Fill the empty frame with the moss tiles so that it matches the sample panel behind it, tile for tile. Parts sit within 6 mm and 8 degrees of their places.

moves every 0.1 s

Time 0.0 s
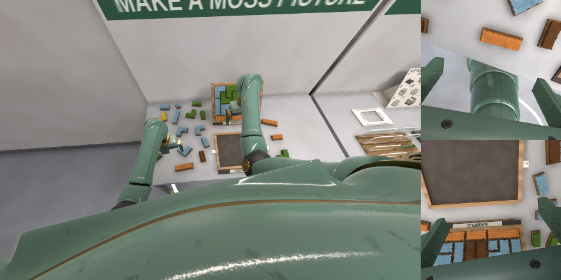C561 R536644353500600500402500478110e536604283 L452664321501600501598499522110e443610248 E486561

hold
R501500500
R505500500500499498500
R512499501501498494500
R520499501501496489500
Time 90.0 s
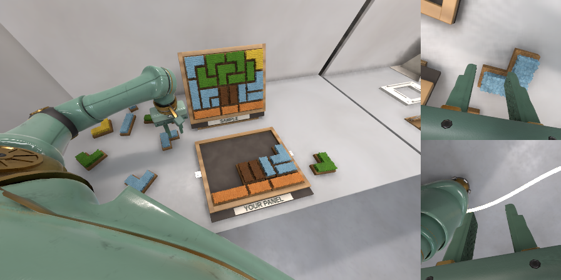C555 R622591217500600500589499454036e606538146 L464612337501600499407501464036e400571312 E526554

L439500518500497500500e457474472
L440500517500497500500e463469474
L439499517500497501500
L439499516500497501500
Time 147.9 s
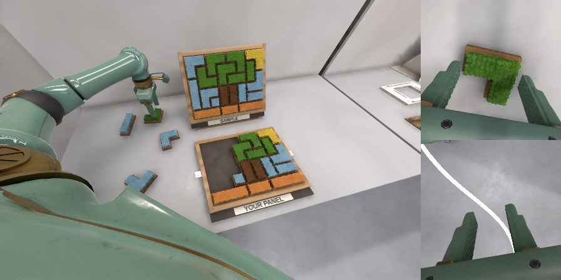C555 R622591216501600500568500573036e606545145 L439615373501600500505499400071e396560314 E526554

L500500500500500501519
L500502500
L500505499500500500500
L500508499
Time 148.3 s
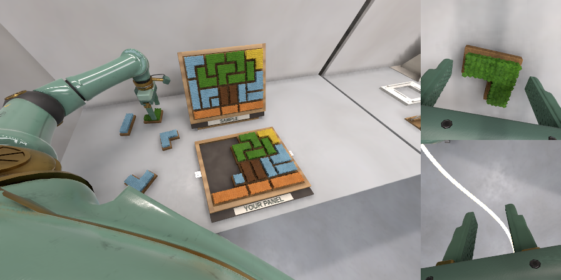C555 R622591216501600500568500573036e606545145 L439617373501600499505499400090e396561314 E526554

L500510500
L500510500
L500508499
L500504499
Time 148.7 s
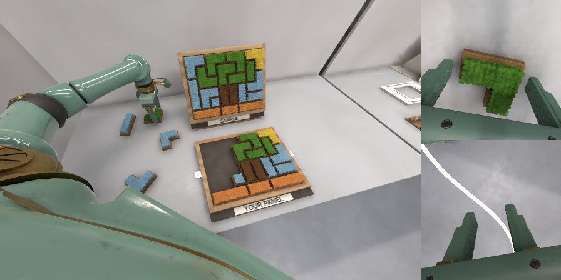C555 R622591216501600500568500573036e606545145 L439621373501600499505499400090e397562314 E526554

hold
L500500500
hold
L500500500500500500460
L500499500500500500460
L500499500500500500460
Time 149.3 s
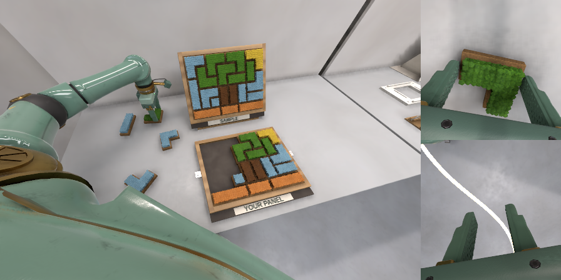C555 R622591216501600500568500573036e606545145 L439621373501600499505499400069e397562314 E526554

L500499500500500500460
L500498500500500500490
L500492500500500500490
L500484499500500500490
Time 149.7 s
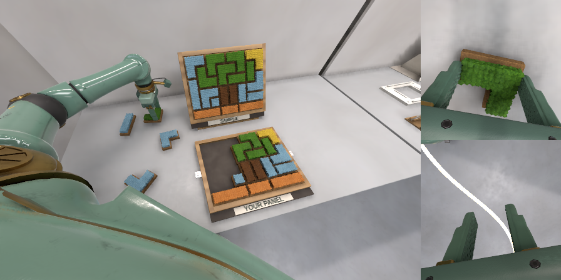C555 R622591216501600500568500573036e606545145 L439620373500600499505499400069e397562314 E526554

L500476499500501500500
L501471497500503500500
L505475492500509500500
L510483485500517500500
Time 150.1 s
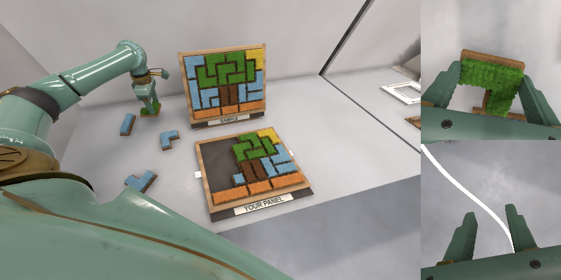C555 R622591216501600500568500573036e606545145 L440609372501600500499500400069e395558314 E526554

L515492476499527500500
L520498469499535500500
L524500463499540500500
L525500461500542500500
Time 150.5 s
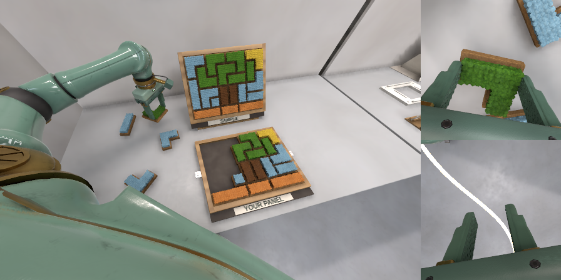C555 R622591216501600500568500573036e606545145 L448607359500600500453500412069e392557312 E526554

L529500461500543500500e502508499
L534500462499543500500e507513503
L538500462499544500500e515516508
L541500462499543499500
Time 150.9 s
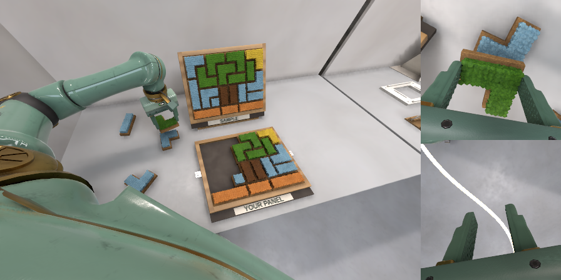C555 R622591216501600500568500573036e606545145 L459607345500600500414500450069e395561313 E526554

L543500462500542498500
L545500463501543497500
L547499471500543499500
L548499481499542502500
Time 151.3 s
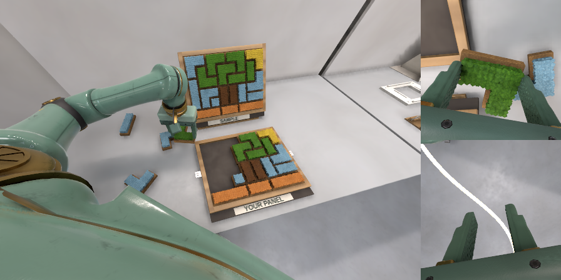C555 R622591216501600500568500573036e606545146 L480607328502600500402502519069e408569319 E526554

L549500492499542502500e555516518
L550500498500543500500e553513514
L548500500500543499500e549506511
L546501500501542499500e545502508
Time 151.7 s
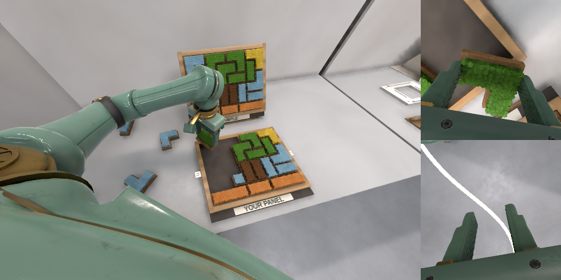C555 R622591216501600500568500573036e606545145 L500607325499600499432500574069e431573326 E526554

L541503499500537499500e539502504
L534505499500532499500e532503501
L523504499500522499500
L513503499501514499500
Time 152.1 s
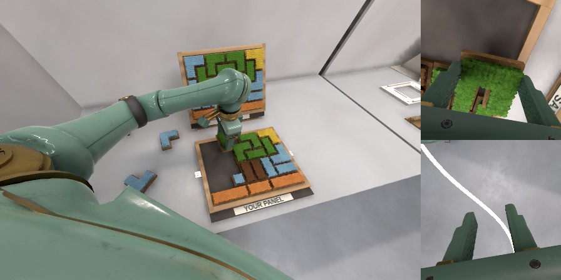C555 R622591216501600500568500573036e606545145 L515609325499600499473501596069e445574327 E526554

L505501500
hold
L500500500
hold
hold
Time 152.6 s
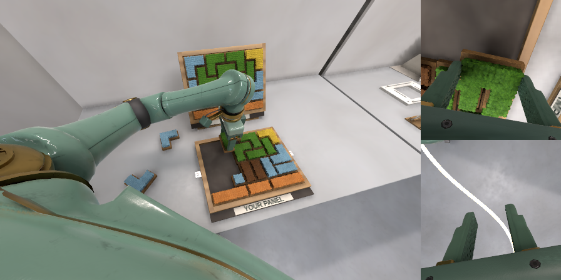C555 R622591216501600500568500573036e606545145 L516609325500600500478500598069e447575326 E526554

L499502500
L498504500
L498505500
L499505500
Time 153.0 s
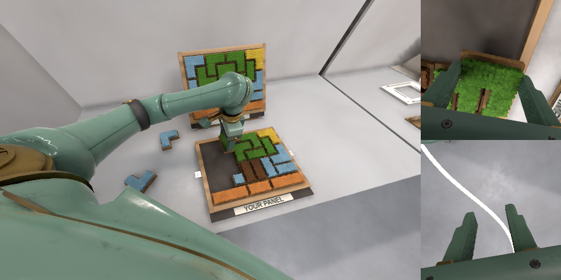C555 R622591216501600500568500573036e606545145 L516610325500600500478500598069e446576326 E526554

L499506500
L500506499
L500505499
L500505500
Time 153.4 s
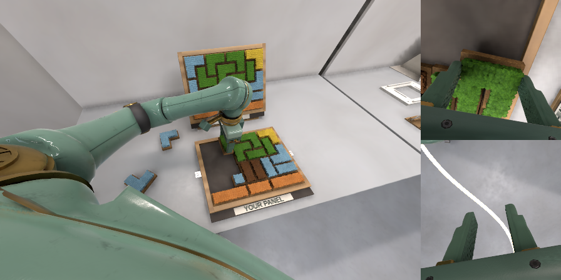C555 R622591216501600500568500573036e606545145 L516613325500600500478500598069e446578324 E526554

L499505500
L499506500
L500505500
L500505500
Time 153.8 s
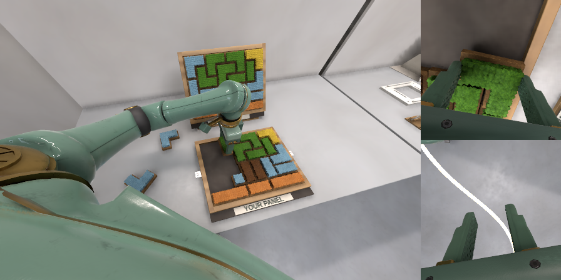C555 R622591216501600500568500573036e606545145 L516615325500600500478500598069e446580323 E526554

L500505500
L502505500
L503504501
L503502501
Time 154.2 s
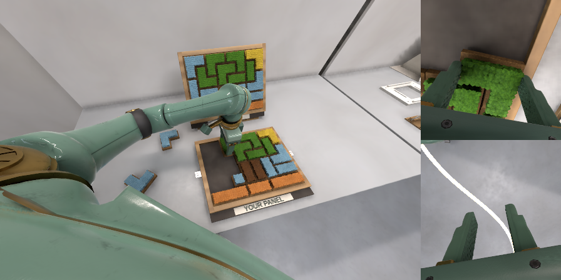C555 R622591216501600500568500573036e606545145 L517618325500600500478500598069e446582322 E526554

L502502501
hold
L501501501500500500500
hold
hold
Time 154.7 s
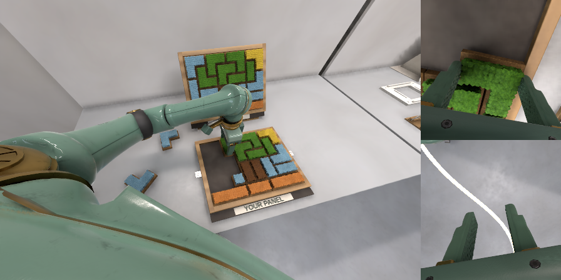C555 R622591216501600500568500573036e606545145 L517618325500600500478500598069e447582322 E526554

L500500500
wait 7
L500500500500500500514
L500500500500500500507
hold
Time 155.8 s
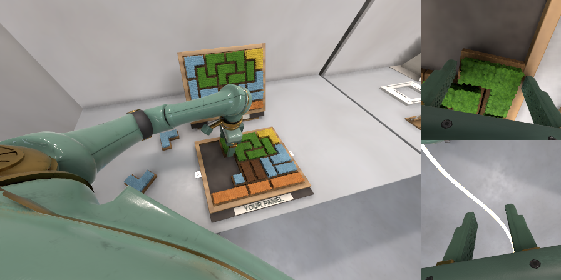C555 R622591216501600500568500573036e606545145 L517618325500600500478500598076e447582322 E526554

hold
hold
L500493500
L500485501
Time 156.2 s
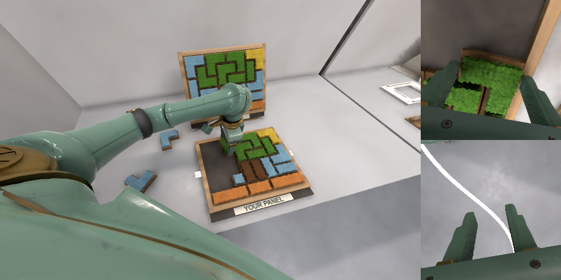C555 R622591216501600500568500573036e606545145 L517617325500600500478500598076e447582322 E526554

L500482501
L498484500500498500500
L491489502500492500500
L481495504500485500500
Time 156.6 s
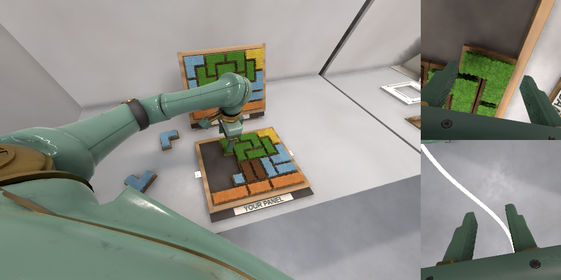C555 R622591216501600500568500573036e605545145 L514611326500600500471500596076e445576326 E526554

L468499507499476500500
L458500509499467500500
L451500509500462499500e449492494
L448500508500459498500e444493488
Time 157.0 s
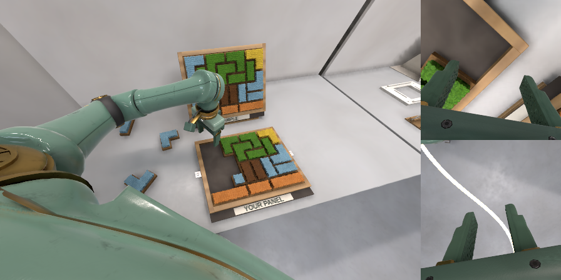C555 R622591216501600500568500573036e606545145 L497611330501600500429501571076e428572325 E526554

L447500507500458496500
L447500506499458494500
L447501508499459493500
L447503511498459494500
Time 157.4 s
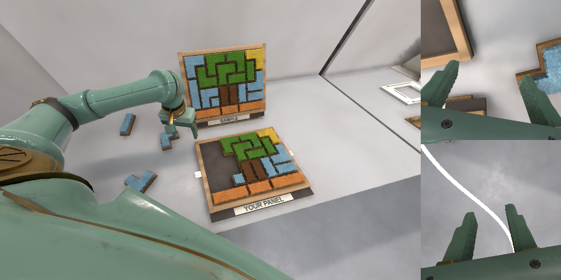C555 R622591216501600500568500573036e606545145 L475612333510599502402510516076e402567316 E526554

L452505515497462498500
L459507519496466503500
L470507517496475507500
L481506511497485509500
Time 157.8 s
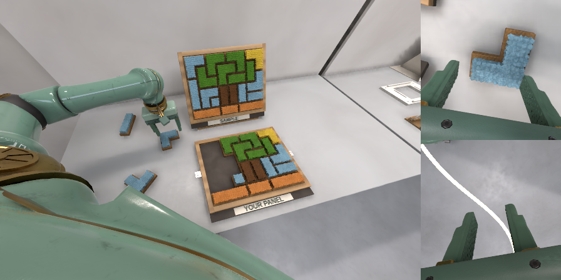C555 R622591216501600500568500573036e606545145 L460614340507600500404506475076e391559309 E526554

L490503505499493507500
hold
hold
hold
hold
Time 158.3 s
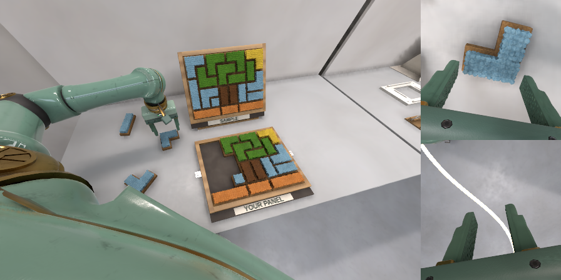C555 R622591216501600500568500573036e606545145 L458615341500600500405500469076e392560310 E526554

hold
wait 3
L501502499499500500514
L501505499
L500508500
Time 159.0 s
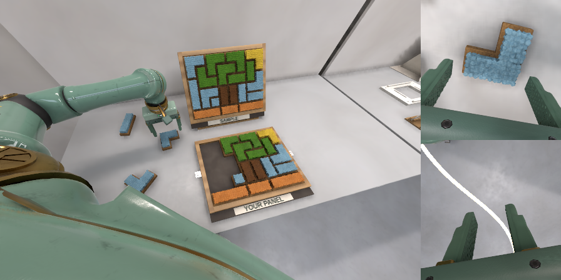C555 R622591216501600500568500573036e606545145 L458616341500600499405500469090e392560311 E526554

L499510500
L499510500
L500508499
L500504500
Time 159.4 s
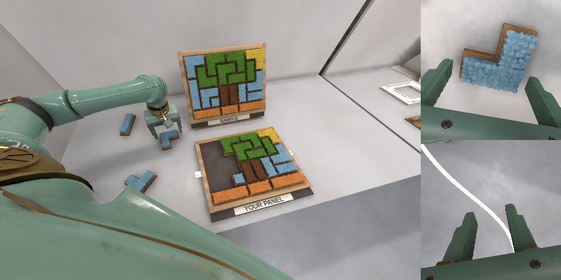C555 R622591216501600500568500573036e606545145 L458620341500600499405500469090e392562310 E526554

hold
hold
hold
L500499499500500500460
L500499499500500500460
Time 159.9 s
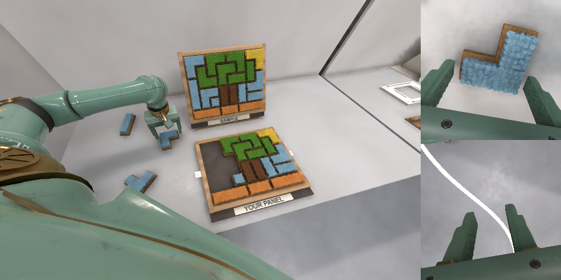C555 R622591216501600500568500573036e606545145 L458620341500600499405500469071e392562310 E526554

L500500500501500500460
L500500500500500500490
L500496500500500500490
L500488500500500500490
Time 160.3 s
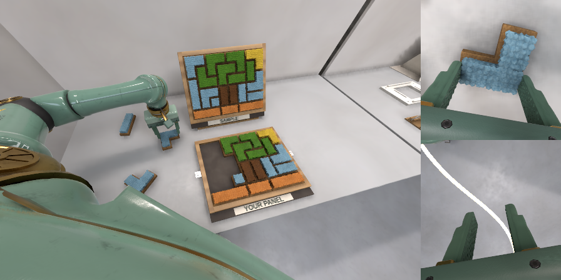C555 R622591216501600500568500573036e606545145 L458619341500600499405500469069e392562310 E526554

L500479500
L501473499
L507473495
L516479489
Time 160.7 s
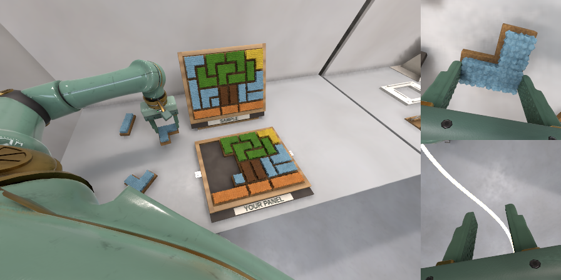C555 R622591216501600500568500573036e606545145 L460609340500600499405500469069e392558312 E526554

L527488482500501499500
L539495474500502499500
L547499468500503499500
L550500466500503500500
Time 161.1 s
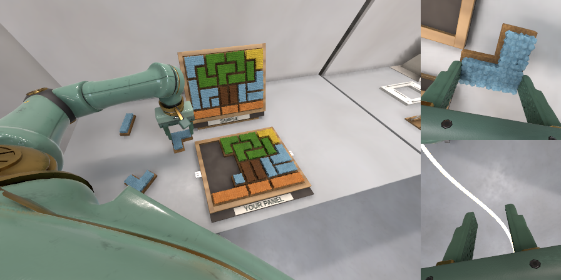C555 R622591216501600500568500573036e606545145 L476607328501600500404501472069e402562318 E526554

L551499466499503501500
L553499464e556510523
R500500500 L553500464500502500500e559510518
L552501464500503499500e560508513
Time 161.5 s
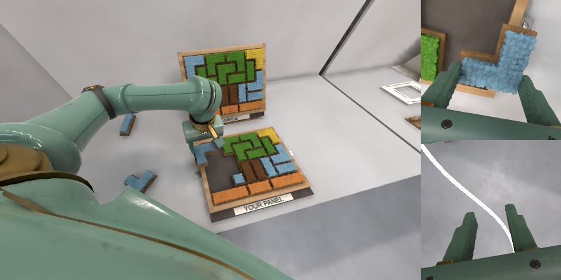C555 R622591216501600500568500573036e606545145 L498607313499600500403499475069e426566328 E526554

L549502467e558506508
L543504471499502499500e551506502
L534504477499502499500e540506499
L522503484e526505497
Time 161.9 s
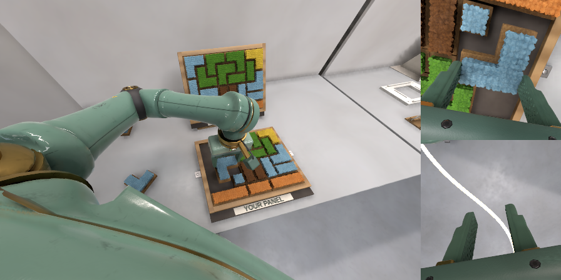C555 R622591216501600500568500573036e606545145 L515608301499600499402499478069e448568329 E526554

L511502492
L504501497
hold
hold
hold
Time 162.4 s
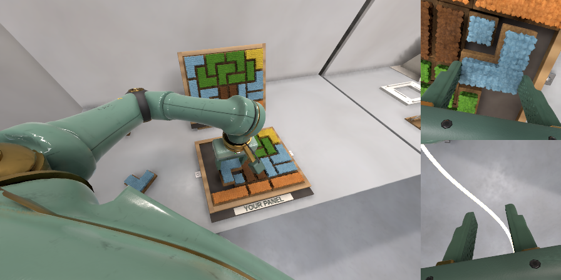C555 R622591216501600500568500573036e606545145 L517609300500600499402500478069e451569329 E526554

hold
L500503500
L500508499
L500512499
L499514499
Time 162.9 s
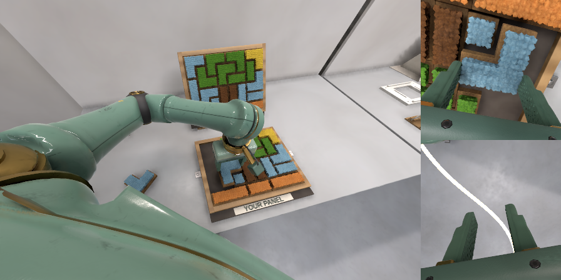C555 R622591216501600500568500573036e606545145 L517612300500600499402500478069e451571328 E526554

L499514500
L500511499
L501508498
L501506497
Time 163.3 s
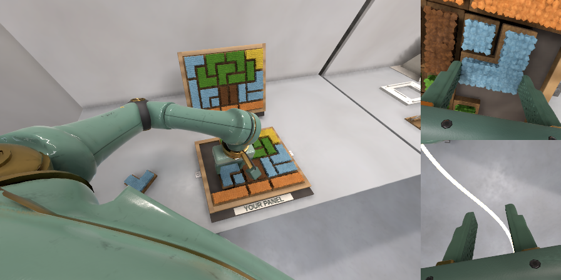C555 R622591216501600500568500573036e606545145 L517617299500600499402500478069e450576326 E526554

L501503498
L501502498
hold
hold
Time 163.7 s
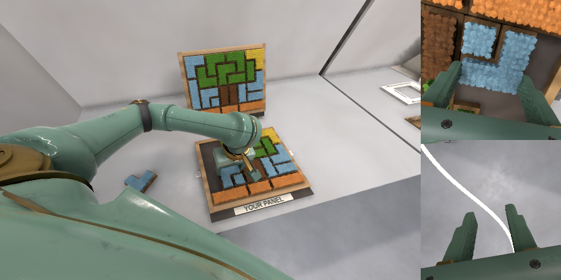C555 R622591216501600500568500573036e606545145 L517618299500600499402500478069e451576325 E526554

hold
L500500500500500500514
hold
L501496500500500499493
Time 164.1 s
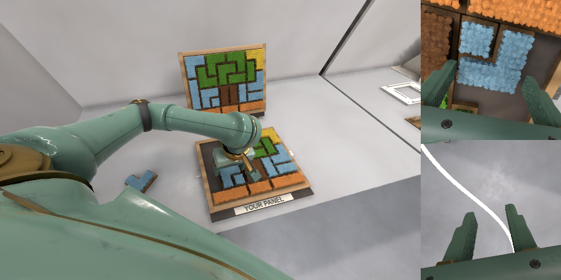C555 R623591216501600500568500573036e606545146 L517618299499600499402499478081e451576325 E526554

L502489501
L501483501
L498482500500499500500
L492487503500494500500e495490505
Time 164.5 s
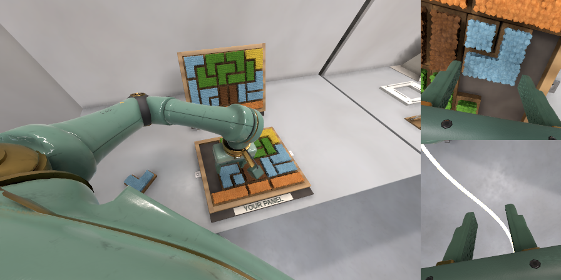C555 R622591216501600500568500573036e606545145 L517613299500600499402500478071e451571328 E526554

L483494508500487500500e482494504
L471499513500478500500e466494503
L458499519500469500500e451490501
L450499522500462501500e441488497
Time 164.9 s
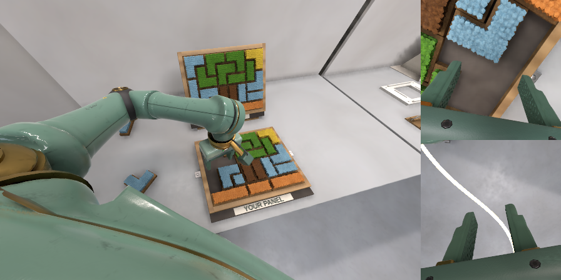C555 R622591216501600500568500573036e606545145 L505611305501600499414500449071e437568329 E526554

L446500524500459501500
L444500525500457501500
L444500526500457500500
L444500525499457500500
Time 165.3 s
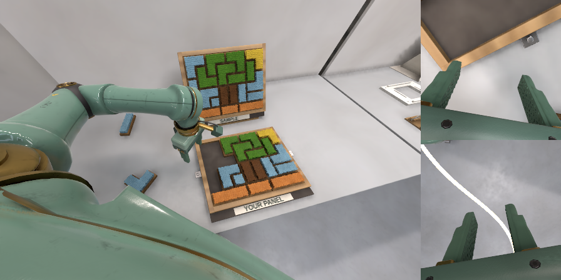C555 R622591216501600500568500573036e606545145 L483611315501600499459500409071e410561323 E526554

L444500525500457501500
L444500525500458501500
L444500526500458501500
L444500525500458501500
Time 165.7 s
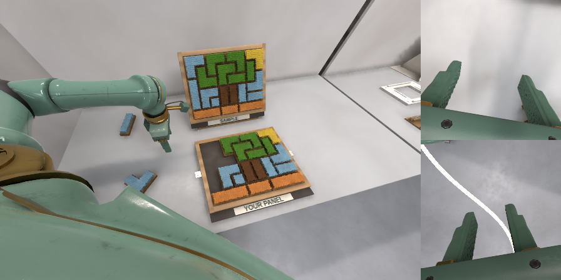C555 R622591216501600500568500573036e606545145 L459611327501600499522499402071e388550310 E526554

L445499525500458501500
L445499525500458500500
L445499525500457500500
L444501525500457500500
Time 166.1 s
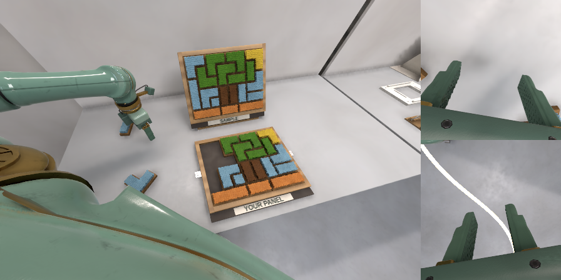C555 R622591216501600500568500573036e606545145 L439611336501600499570499429071e378540297 E526554

L445503525500458501500
L448505523500461501500
L454506521501465501500
L463507517501472501500
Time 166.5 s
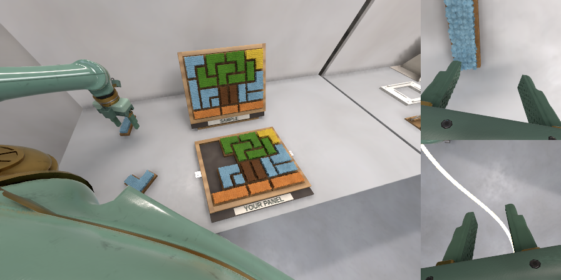C555 R622591216501600500568500573036e606545145 L414613348501600499599499487071e375535292 E526554

L477506510500482500500
L488504505500491500500
hold
hold
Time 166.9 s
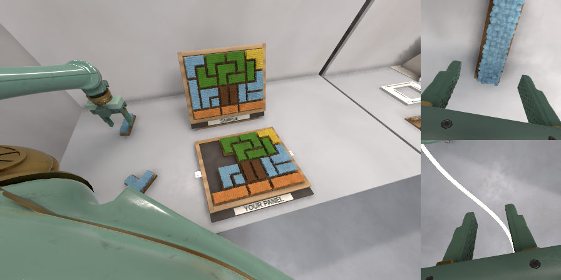C555 R622591216501600500568500573036e606545145 L408615351501600499600499505071e375535292 E526554

hold
hold
L500502500500500500479
L500505500
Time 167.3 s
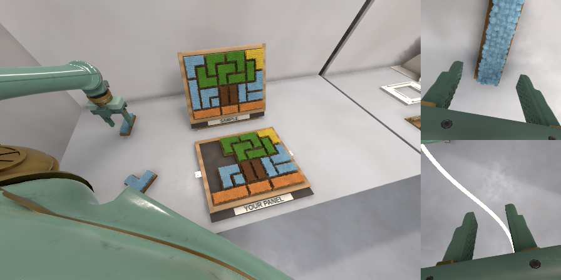C555 R622591216501600500568500573036e606545145 L408616351501600499600499505052e375535292 E526554

L500508500
L500510499
L500510499
L500508500
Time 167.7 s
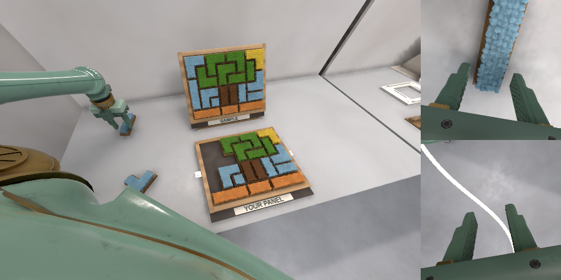C555 R622591216501600500568500573036e606545145 L408620351501600499600499505050e375536293 E526554

L500504500
hold
hold
L500499500500500500460
L500500500500500500460
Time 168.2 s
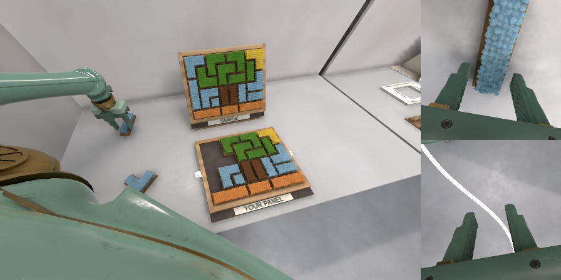C555 R622591216501600500568500573036e606545145 L408621351501600499600499505049e375537293 E526554

L500500500500500500460
L500500500500500500490
L500499500500500500490
L500492500500500500490
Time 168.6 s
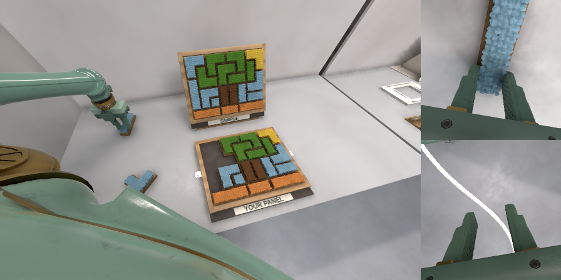C555 R622591216501600500568500573036e606545145 L408620351501600499600499505029e375537293 E526554

L500484500
L501475499500501500500
L503471498500503500500
L510476494500509500500
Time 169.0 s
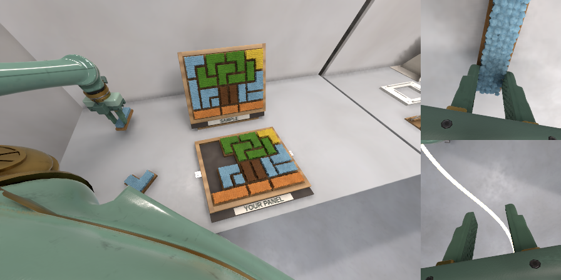C555 R622591216501600500568500573036e606545145 L408611351501600500600499503029e374534291 E526554

L519484490500517500500
L530492486500527500500
L539497481499535500500
L544499478499540500500
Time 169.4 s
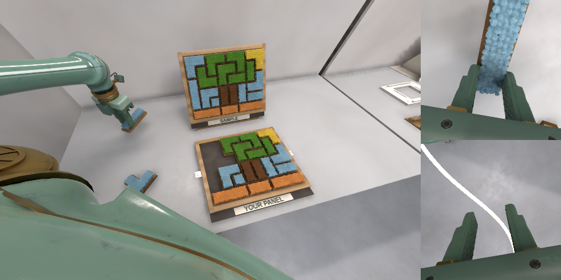C555 R622591216501600500568500573036e606545145 L420607345500600500594500466029e375534291 E526554

L547500477499542500500
L547500478500542499500
L548500477500543499500
L547500477499542500500
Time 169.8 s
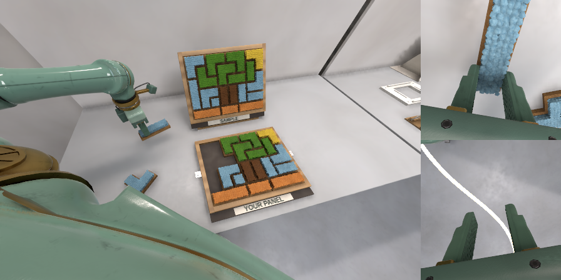C555 R622591216501600500568500573036e606545145 L440607335500600500556499417029e378540298 E526554

L547500477500542500500e520522527
L547500477500542500500
L547500477500543500500
L547500477499542500500
